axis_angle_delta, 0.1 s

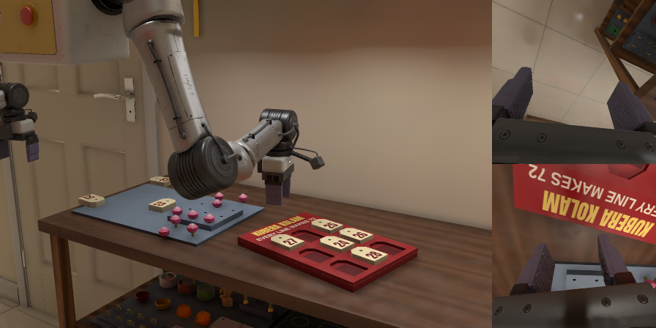R 327 -371 81, 0 0 -100, -98 -21 0, 55. L 180 400 118, 0 0 -100, 22 -98 0, 94. Camera -797 -981 499, 82 51 -26, 53 -85 -1

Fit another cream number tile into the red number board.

right position: 2.3 5.0 0.0; rotation: 0.03 0.03 1.00 7.0
left position: 0.0 0.0 0.0
